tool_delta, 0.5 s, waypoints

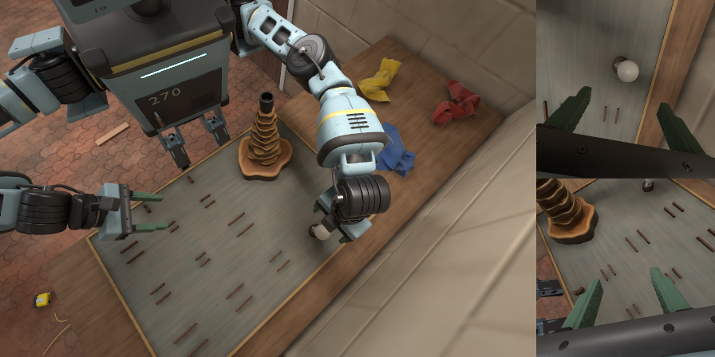R -237 591 171, 68 71 21, 28 0 -96, 62. L 179 610 152, 0 100 1, 61 1 -79, 85. Base. Camera 794, 4 91 41, 100 -4 0

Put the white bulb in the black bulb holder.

R503497501500500500500 L504499499500499500500 B499501502
